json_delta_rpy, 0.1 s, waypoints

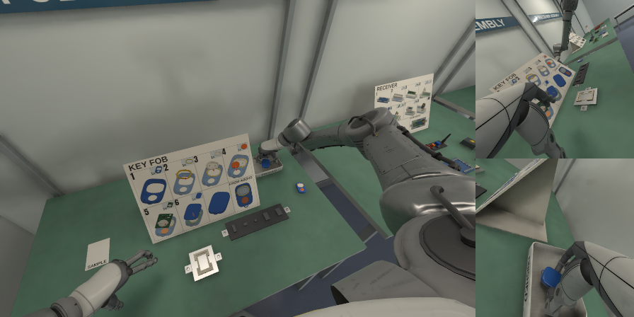R 687 -386 818, 0 0 -100, 49 87 0, 19, tips 16 27 122, 17 76 124, 7 48 69, -11 45 62. L 350 173 916, 18 -21 -96, -63 72 -28, 104, tips 9 10 133, 26 -113 135, 7 -113 135, -10 -43 72. Base. Camera 131 -29 1523, 65 -25 -72, -36 -93 0

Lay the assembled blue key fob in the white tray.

{"right": {"position": {"x": 0.4, "y": -0.1, "z": -7.6}, "rotation": {"roll": -0.1, "pitch": -0.1, "yaw": -0.1}, "grip": 0.04, "thumb": {"thumb_x": -0.2, "thumb_y": 3.1, "thumb_z": -0.5}, "index": {"index_x": 0.0, "index_y": -3.8, "index_z": -1.7}, "middle": {"middle_x": 0.0, "middle_y": 0.1, "middle_z": 0.0}, "ring": {"ring_x": 0.0, "ring_y": -0.8, "ring_z": 0.7}}, "left": {"position": {"x": -21.8, "y": 20.5, "z": 8.2}, "rotation": {"roll": -0.7, "pitch": -0.8, "yaw": -4.4}, "thumb": {"thumb_x": 0.0, "thumb_y": -0.3, "thumb_z": 0.1}, "index": {"index_x": 0.1, "index_y": 0.2, "index_z": 0.0}, "ring": {"ring_x": 0.0, "ring_y": 0.0, "ring_z": -0.1}}}
